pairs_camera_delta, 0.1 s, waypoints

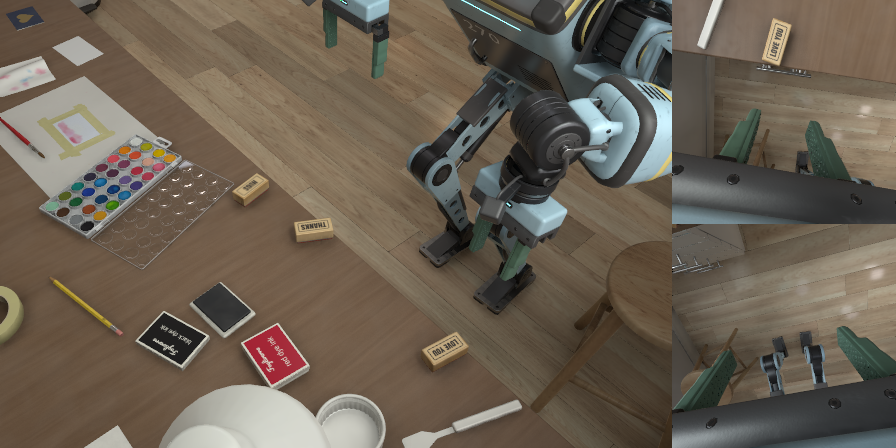R 31 -290 1130, 0 68 73, -64 -56 52, 110. L 214 44 896, -15 73 67, -58 -61 54, 50. Camera 820, 0 -68 -73

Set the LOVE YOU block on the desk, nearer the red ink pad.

R: position x=+0 y=+0 z=+0 | L: position x=-28 y=+47 z=-8 rotation rx=-2.0 ry=-0.8 rz=+2.8 grip=+1
